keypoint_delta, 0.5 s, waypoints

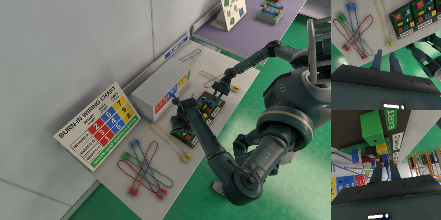R 319 982 744, -48 61 -63, 80 1 -60, 22. L 82 765 413, -3 100 8, 97 1 24, 22. Base. Camera 1055, 1 82 57, 100 -1 0

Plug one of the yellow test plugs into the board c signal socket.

R541335499536568601516568582 L500500500 B500500500
